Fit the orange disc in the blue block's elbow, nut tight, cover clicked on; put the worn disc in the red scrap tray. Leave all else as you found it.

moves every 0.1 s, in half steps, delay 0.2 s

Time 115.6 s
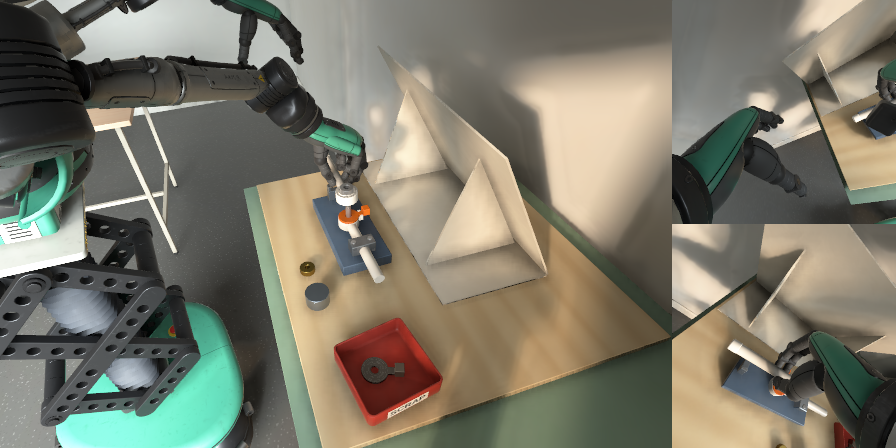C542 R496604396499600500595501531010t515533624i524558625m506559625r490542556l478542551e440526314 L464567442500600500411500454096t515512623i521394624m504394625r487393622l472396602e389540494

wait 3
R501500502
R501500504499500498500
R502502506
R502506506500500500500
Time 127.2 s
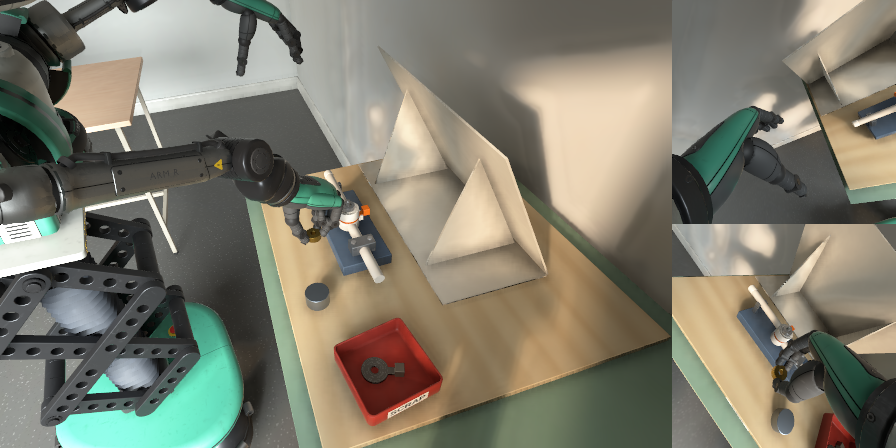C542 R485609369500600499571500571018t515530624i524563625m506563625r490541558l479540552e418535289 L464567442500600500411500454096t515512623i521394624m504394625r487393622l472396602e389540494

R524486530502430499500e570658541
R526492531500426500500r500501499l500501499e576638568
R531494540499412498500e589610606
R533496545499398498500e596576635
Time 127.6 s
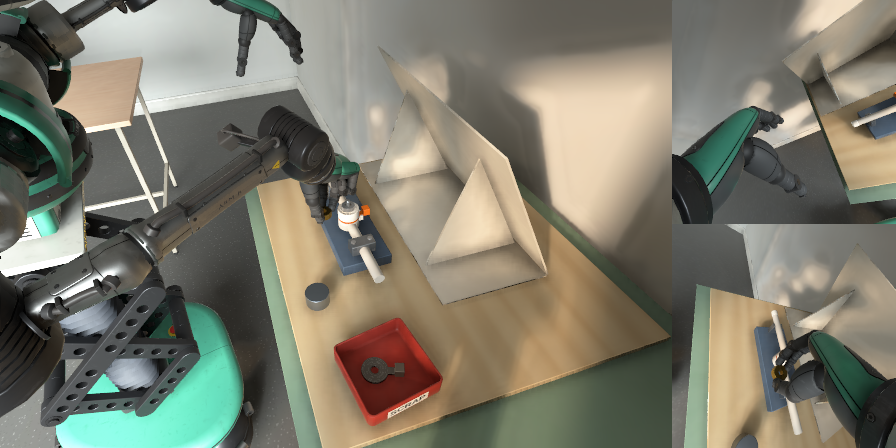C542 R490603375499600501528499596018t515530624i524563625m506563625r490542557l478541551e429566291 L464567442500600500411500454096t515512623i521394624m504394625r487393622l472396602e389540494

R532500546499402498500
R526502537497418499500
R517504524497446499500
R508506510499472498500
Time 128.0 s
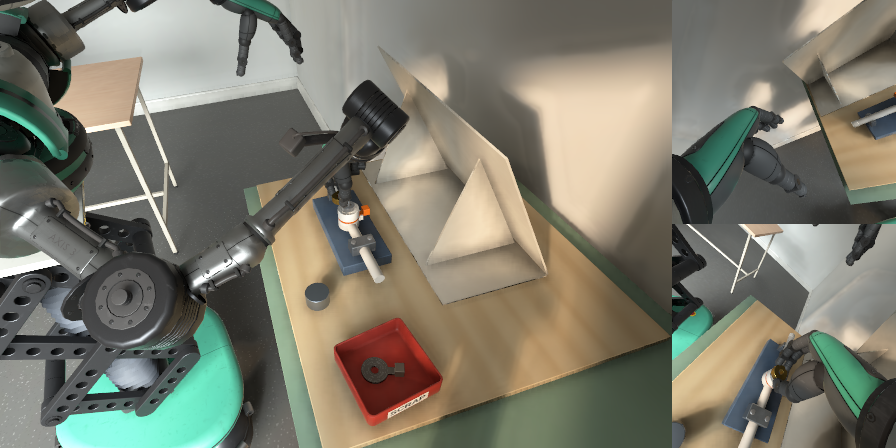C542 R497602383499600502461498592018t515530624i524563625m506563625r490542556l478542551e448583316 L464567442500600500411500454096t515512623i521394624m504394625r487393622l472396602e389540494

R503504501499490498500
hold
hold
hold
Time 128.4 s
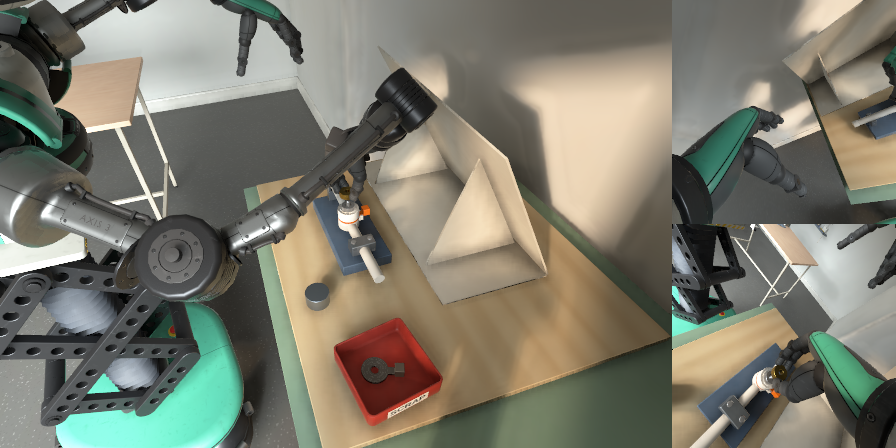C542 R499603387500600501437499578018t515530624i524563625m506563625r490542556l478542551e453582327 L464567442500600500411500454096t515512623i521394624m504394625r487393622l472396602e389540494

hold
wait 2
R499502498498500501500
Re501492496
R500506500
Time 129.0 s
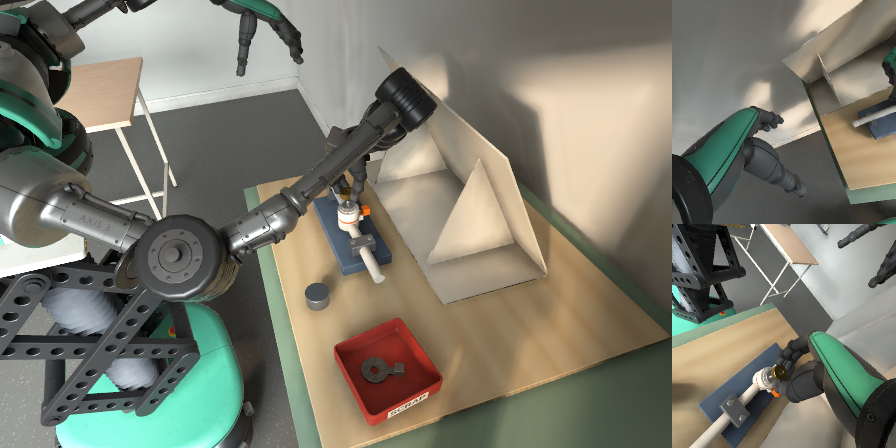C542 R499603387500600501438500578018t515530624i524563625m506563625r490542556l478542551e453582327 L464567442500600500411500454096t515512623i521394624m504394625r487393622l472396602e389540494

R502508499e499492492
R500512500
R502510499
R500510500
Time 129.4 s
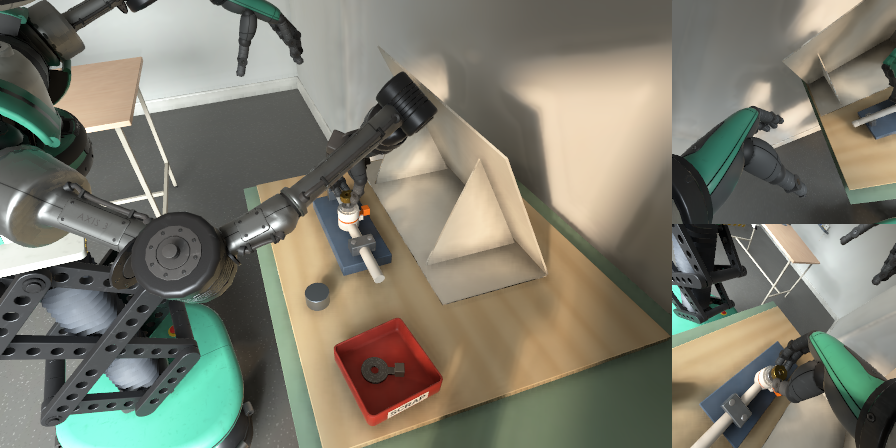C542 R500605386500600500438500578018t515530624i524563625m506563625r490542556l478542551e453581326 L464567442500600500411500454096t515512623i521394624m504394625r487393622l472396602e389540494

R500506500
R499502498
hold
hold
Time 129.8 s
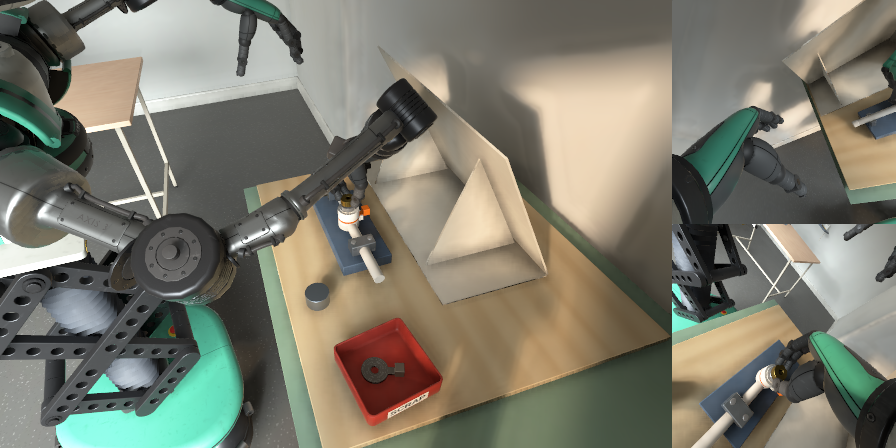C542 R500607386500600500438500578018t515530624i524563625m506563625r490542556l478542551e453581326 L464567442500600500411500454096t515512623i521394624m504394625r487393622l472396602e389540494

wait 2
R499500498500522500500
R497500499500546500500
R497502499499572498500
R497502499499594498500
R496502499500606500500e448478410
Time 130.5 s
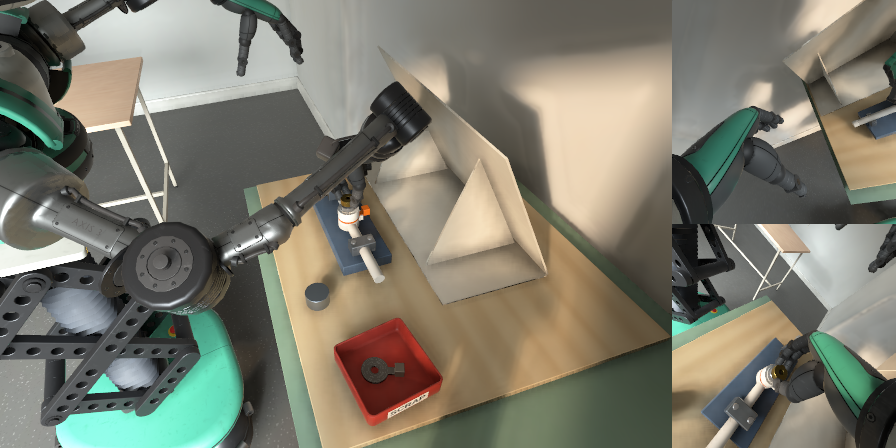C542 R500607386500600500457500590018t514530624i524563625m506563625r490542556l478542551e449582317 L464567442500600500411500454096t515512623i521394624m504394625r487393622l472396602e389540494

R496502499500608500500
R494502500500608500500
R494502502500608500500
R493502505500606500500
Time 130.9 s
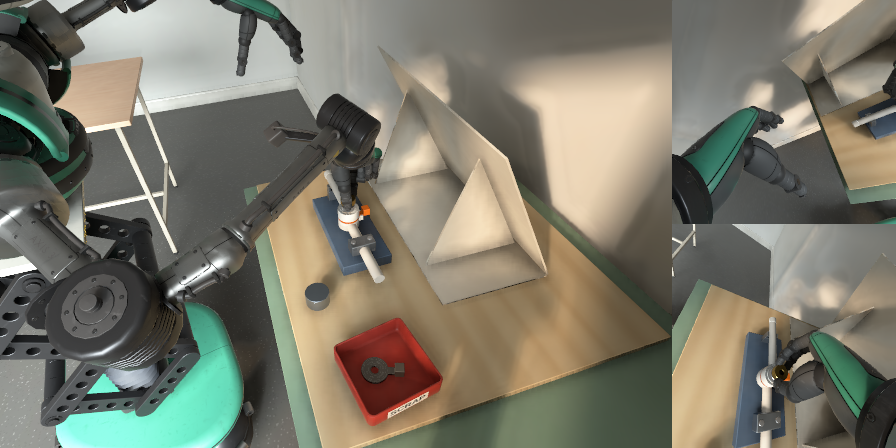C542 R499607386500600499522501598018t513530624i524563625m506563625r490542556l478542551e441579304 L464567442500600500411500454096t515512623i521394624m504394625r487393622l472396602e389540494

R493502505499606498500t505512497i499492498m499491497r500501500
R496502506499608498500
R496502506500608500500
R495502508498608501500
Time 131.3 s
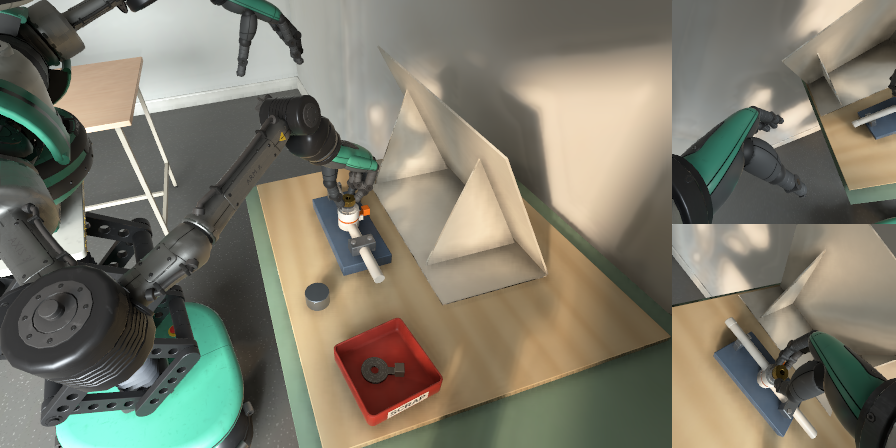C542 R499607387500600499584501554018t512531624i524563625m506564625r490543556l478542551e438576301 L464567442500600500411500454096t515512623i521394624m504394625r487393622l472396602e389540494

R495502508497604499500
R495502508497586499500e538524582
R495502510498564501500e534488558
R495502510498554501500e536436534
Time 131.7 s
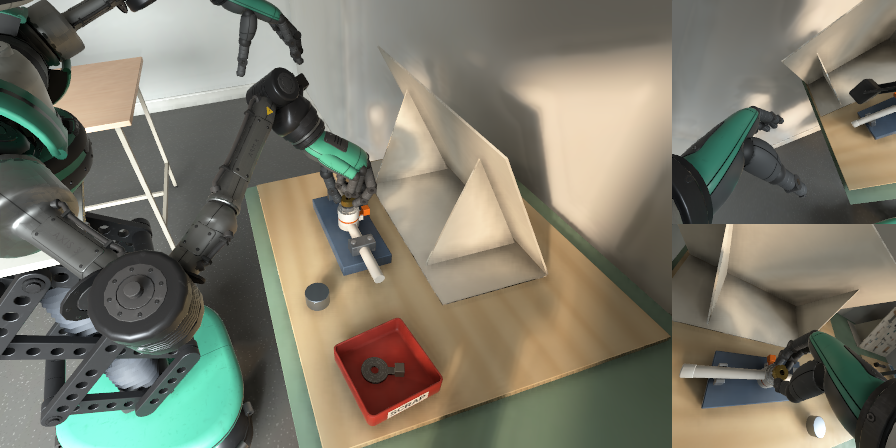C542 R499607387500600501598500478018t513531624i524563625m505564625r490543556l478542551e447585315 L464567442500600500411500454096t515512623i521394624m504394625r487393622l472396602e389540494

R495502510498554501500e536402528
R496502508499560503500e532390535
R499502509499564503500e525398544
R499500509500566500500e517412553
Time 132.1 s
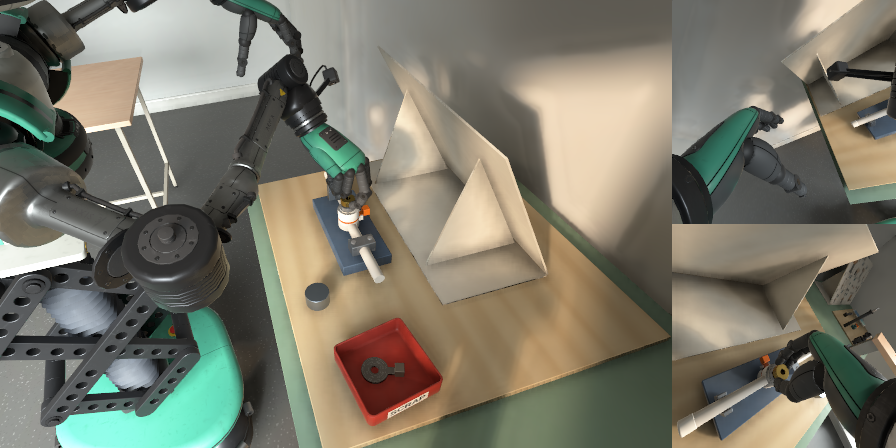C542 R499607387501600500579499438017t513532624i525563625m505565625r490543556l478542551e454574323 L464567441500600500411500454096t515512623i521394624m504394625r487393622l472396602e389540494

R501500508500562500500t504510498i498491497e511432553
R501500508500554500500e507450549
R499500509500534500500m500488496e504472535
R499500509
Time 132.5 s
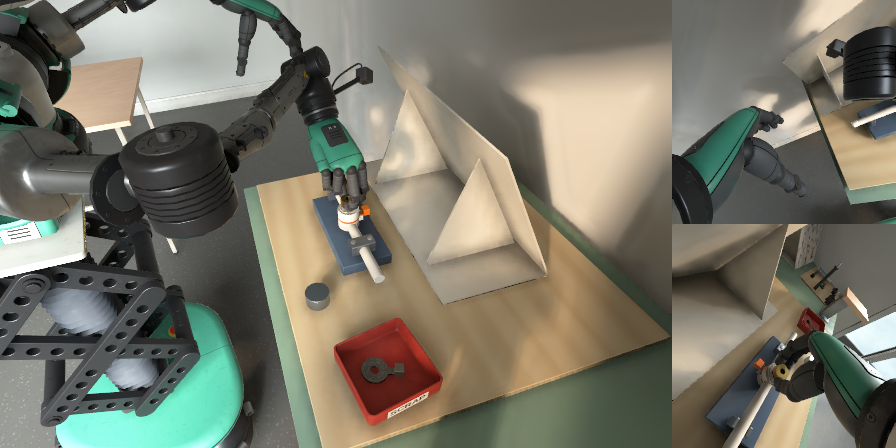C542 R500608388500600500542500409017t514532624i525563625m505565626r490543556l478542551e458555333 L464567442500600500411500454096t515512623i521394624m504394625r487393622l472396602e389540494

hold
hold
R501500502500500500500
hold
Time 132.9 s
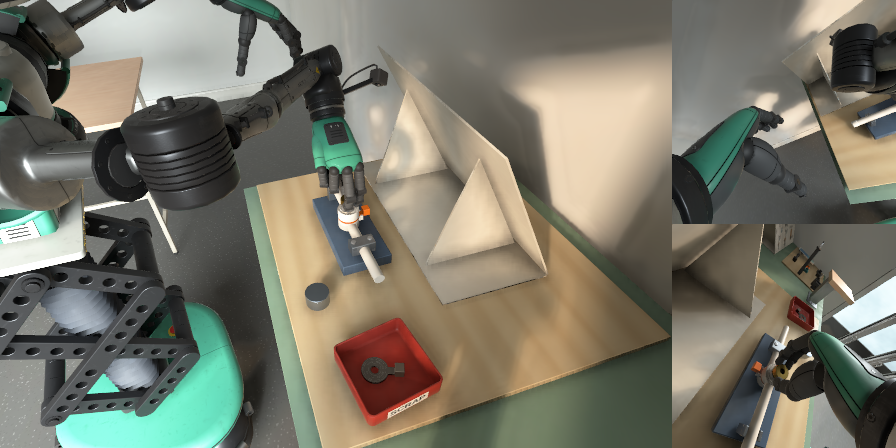C542 R500608388500600499528499404017t514532624i525564625m505565626r490543556l478542551e458552337 L464567442500600500411500454096t515512623i521394624m504394625r487393622l472396602e389540494

hold
R499500504
R500500500500500500500
hold
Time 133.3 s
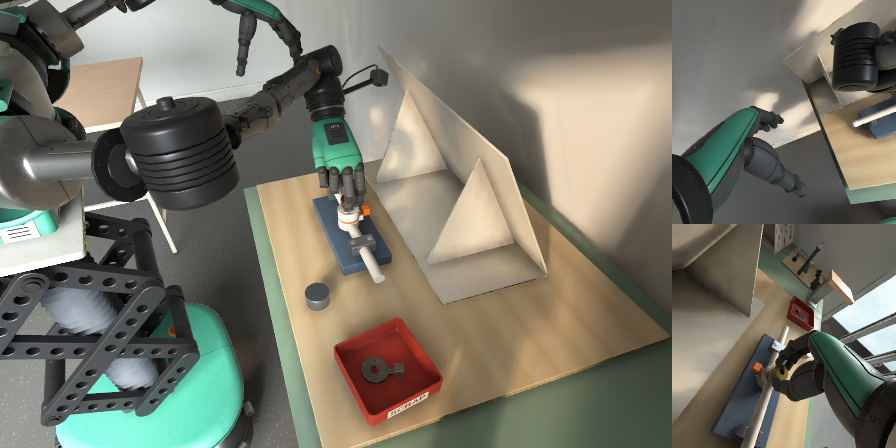C542 R500608387500600499527499404017t515531625i524563625m505564625r490543556l478542551e458552336 L464567442500600500411500454096t515512623i521394624m504394625r487393622l472396602e389540494

hold
Rt502512496i498492497m501492496
hold
R500500500
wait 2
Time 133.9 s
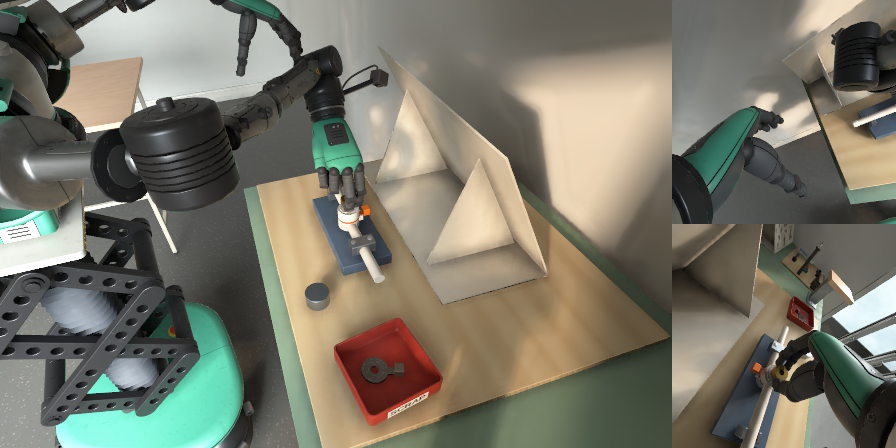C542 R500608387500600499527499404018t515530624i524562625m506563625r490543556l478542551e458552336 L464567442500600500411500454096t515512623i521394624m504394625r487393622l472396602e389540494

hold
R500500506502498499500t501508498i499496499m500495498
R498500513503492501500t500501500i500499500m500499500e499490504
R498500511503478501500t500499500i500501500m500500499
R498500507500458500500t500497500m500500499
R497500503500430500500t500496500i499500499m500499499
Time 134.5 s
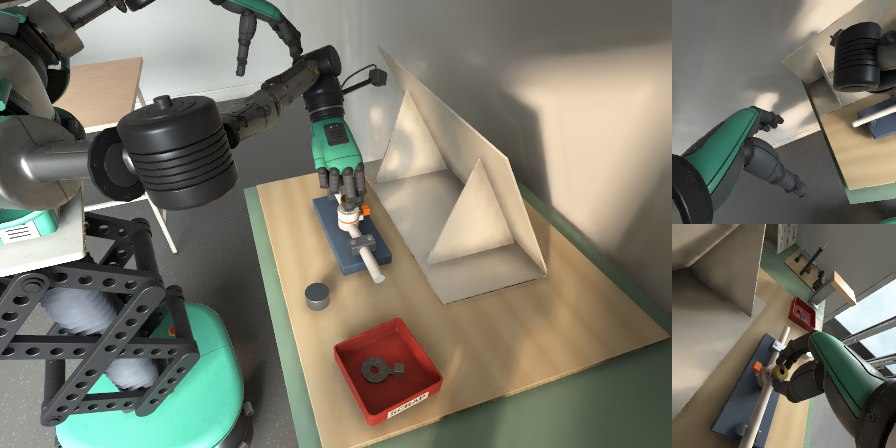C542 R499607388500600500531500405020t515530624i524565626m506566626r490543556l478542551e458551336 L464567442500600500411500454096t515512623i521394624m504394625r487393622l472396602e389540494

R496500501503408501500t500496500i500501499m500500499e477496425
R496500499503396501500t500496500i500504500m500502500r500498502l500499502
R496500499500392500500i500504500m500502500r500497504l500499503e460510406
R495498498500392500500m500502500r500497504l501498506
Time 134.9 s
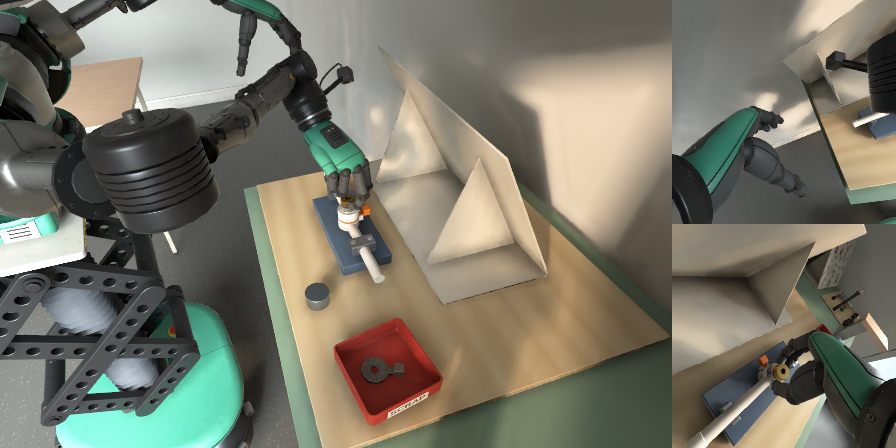C542 R499608388499600501576501435027t515526624i524566625m506568625r490543556l478542551e455550326 L464567442500600500411500454096t515512623i521394624m504394625r487393622l472396602e389540494

R496500495502394499500r500499506l500499503
R496502495503394501500l501498503e446522422
R501500496503394501500m500499500r500501503l501499503
R501500497503398501500r500500502
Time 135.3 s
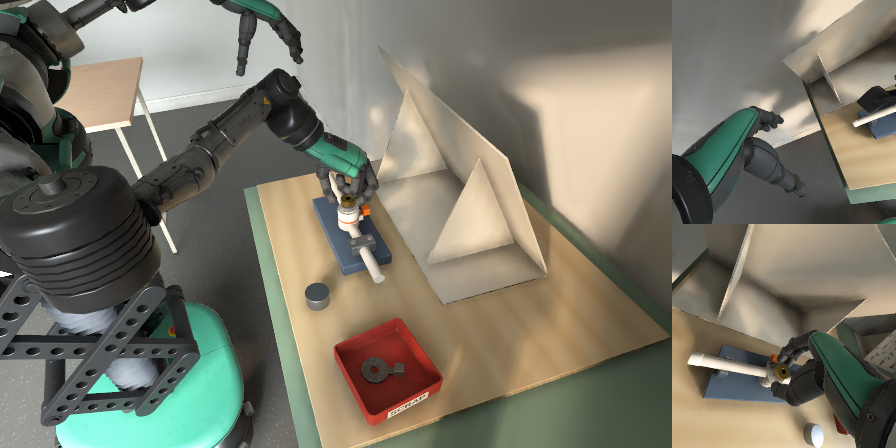C542 R498608388499600500600501509031t515524624i524570625m506571625r490540562l478540556e445553307 L464567442500600500411500454096t515512623i521394624m504394625r487393622l472396602e389540494

R502502495503404501500r500500502l500500502
R502500495504408501500
R503500497504410501500l500500501
R503500497503410501500
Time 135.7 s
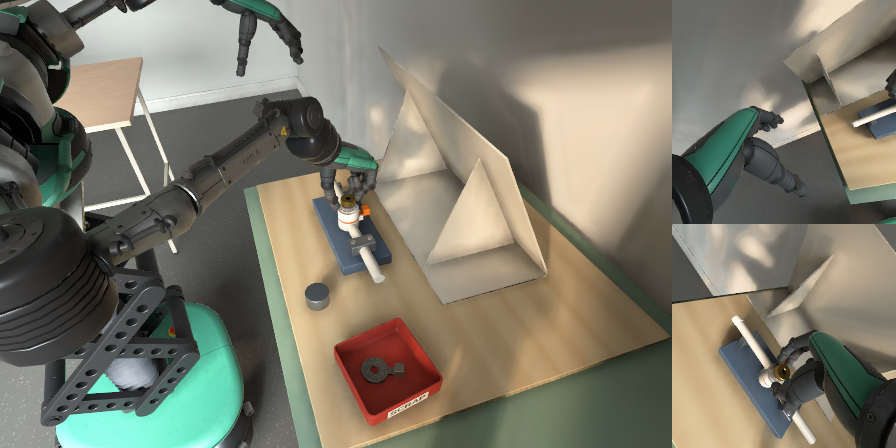C542 R499608387500600499561501579031t515524624i524570625m506570625r490540566l479539559e438557298 L464567442500600500411500454096t515512623i521394624m504394625r487393622l472396602e389540494

R503500497501404502500e532492535
R502500499501398502500
R504498499503396501500
R502500499503400503500
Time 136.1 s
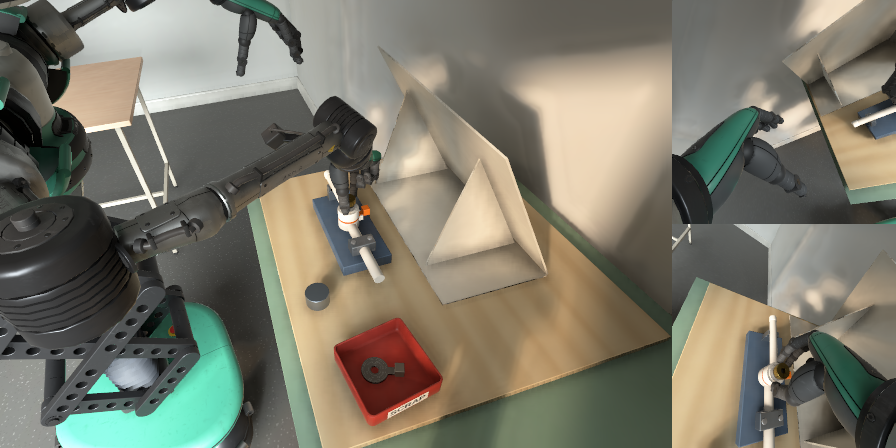C542 R499608386500600499505501600031t515524624i524570625m506570625r490540566l479539560e441557302 L464567442500600500411500454096t515512623i521394624m504394625r487393622l472396602e389540494

R502500499501420502500e540494569
R500500500501446502500
R500498500498472501500
hold
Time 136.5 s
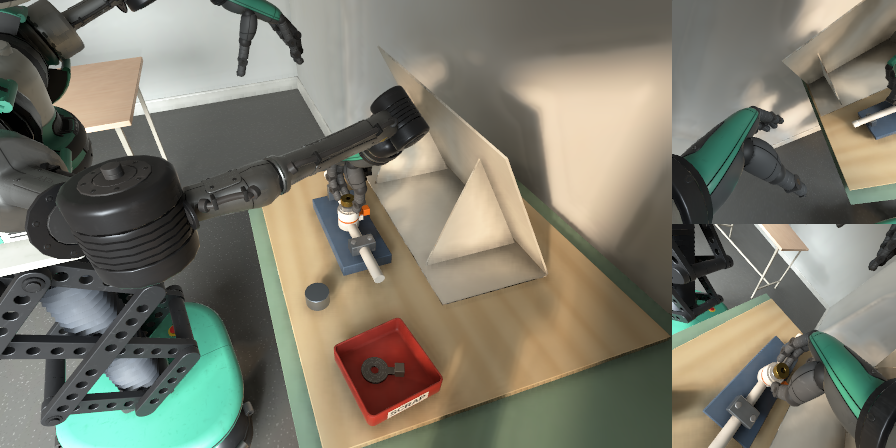C542 R500608386500600501444499583031t515524624i524570625m506570625r490540566l479539560e451556316 L464567442500600500411500454096t515512623i521394624m504394625r487393622l472396602e389540494

hold
hold
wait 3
Rt500503500i500498500m500497500
R500498500500502500500t500509500i500492500m500491500
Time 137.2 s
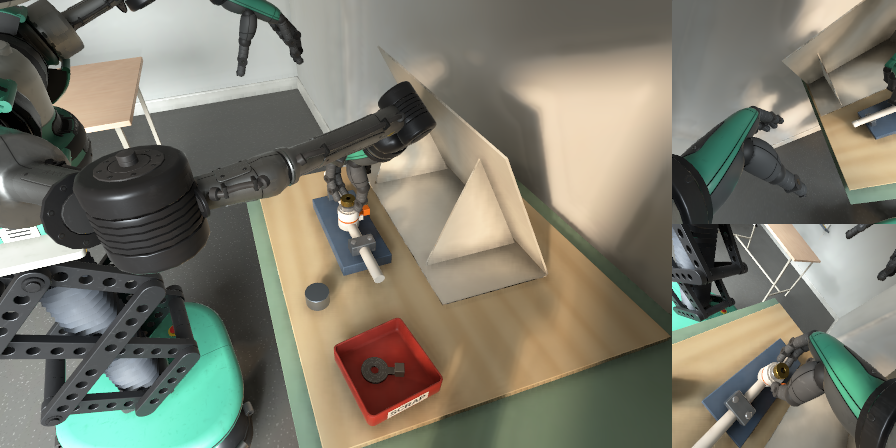C542 R500608386500600500438500578031t515524624i524570625m506570625r490540566l479539560e453556319 L464567442500600500411500454096t515512623i521394624m504394625r487393622l472396602e389540494

R498498501500504500500t500505500i500495501m500496500
R497500499500506500500t500502499i499501500m500500499r500500499l500500499
R499500498500514500500t501505498i499501499m500499498r500500497l500500498
R500500500500528500500t501510497i499498499m500496498l501500497
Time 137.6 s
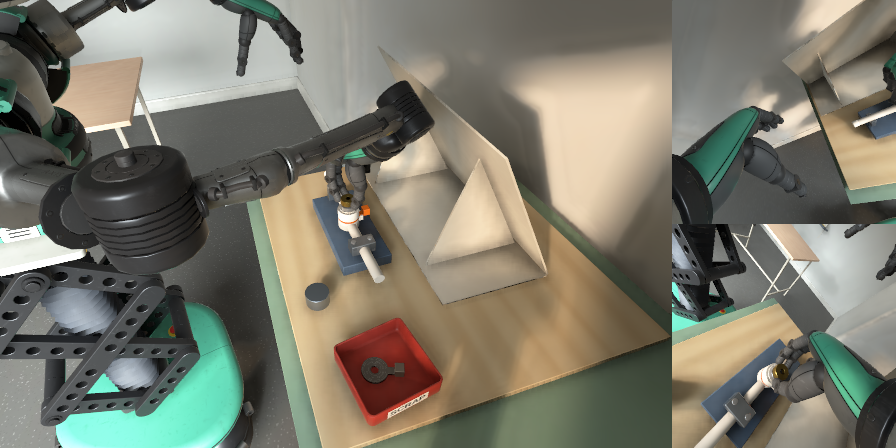C542 R500608386500600500439500579022t515529624i524565626m506566626r490540566l479539560e453556319 L464567442500600500411500454096t515512623i521394624m504394625r487393622l472396602e389540494

R498500501500558500500r500500497
R496498501500586500500t501510498i499494499m500493498r500500497l501501497
R494498502499600498500t501506499i500496499m500495499r500500497
R494500502499602498500t501508498i500496499m500494499r500500497l500500498
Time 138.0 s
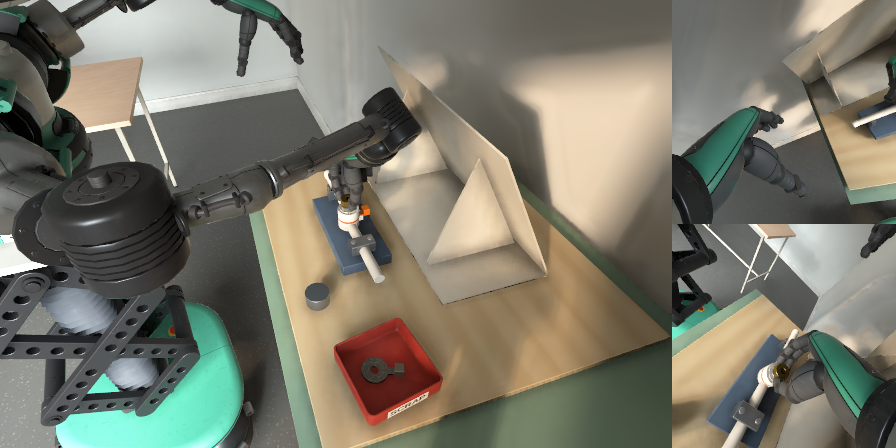C542 R500608386499600499467500594020t515531623i523566625m506567625r490540562l479539556e450556313 L464567442500600500411500454096t515512623i521394624m504394625r487393622l472396602e389540494

R494500502502600499500t502510497r500500497l500500498e458496449
R495500504502594499500t502511497i499496499m499493498l500500498
R495500504500590500500t502512497i499495499m499492497r500501498l500501498
R497500503497590499500t503512497
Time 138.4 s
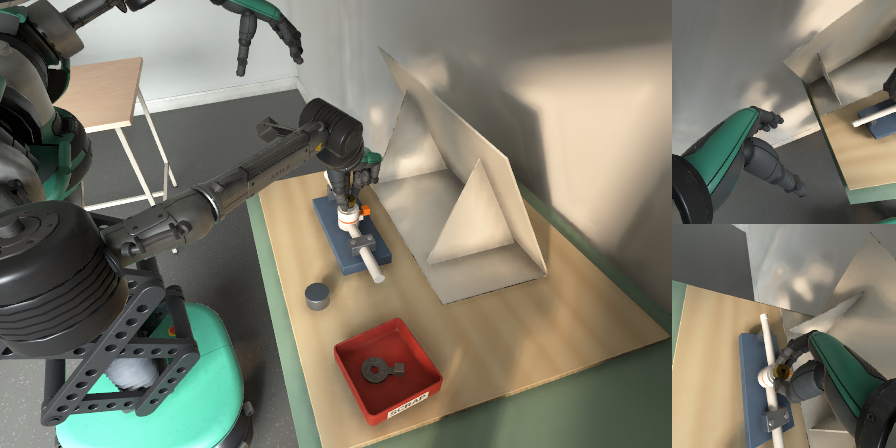C542 R499608386499600500539500592019t514531623i524565625m507566625r491540559l479540553e440556300 L464567442500600500411500454096t515512623i521394624m504394625r487393622l472396602e389540494

R497500503497594499500r499501499l500501499
R498500505497600499500
R498500505497606499500e544474550
R498500505497610499500m500491497r500501499l500501499
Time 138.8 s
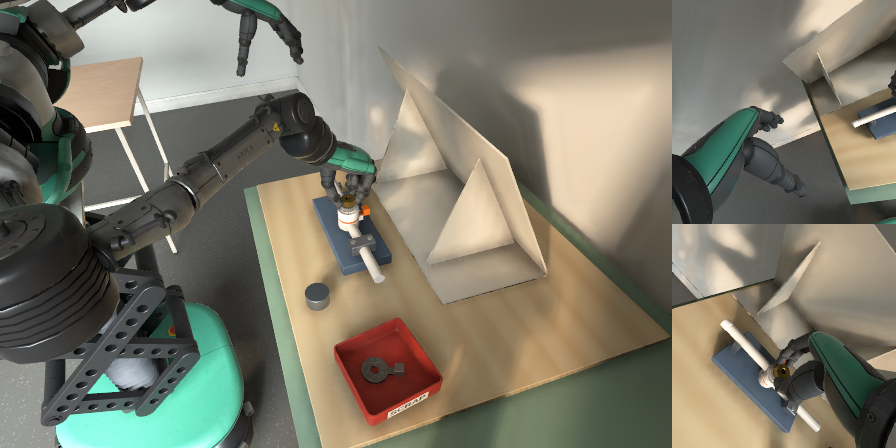C542 R499608387499600501588500547019t514532624i523565625m506566625r490541557l479541552e438556298 L464567442500600500411500454096t515512623i521394624m504394625r487393622l472396602e389540494

R499500504497610499500
R499500504497610499500
R499498504496610501500r500502499e549478606
R500500506496610501500
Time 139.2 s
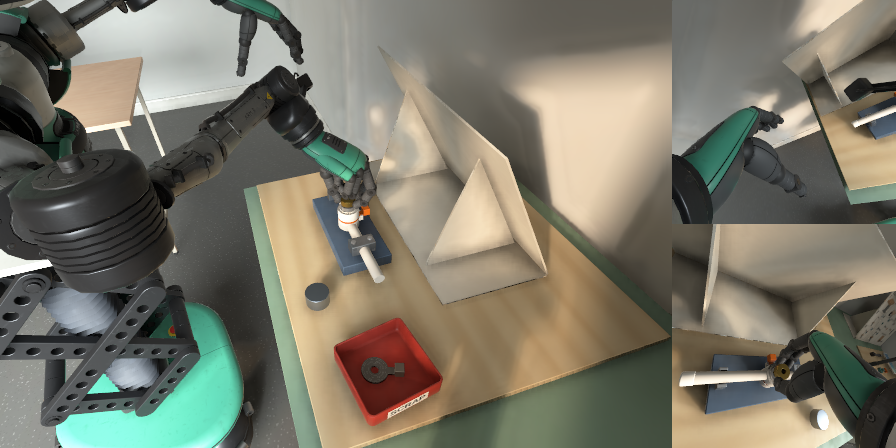C542 R499608388500600502595501469018t514532624i523565625m506567625r490542556l478542551e448551311 L464567442500600500411500454096t515512623i521394624m504394625r487393622l472396602e389540494

R500500506496604501500e532490599
R500500506496584501500e518480579
R500498506496560501500e508476557
R499498504498532501500
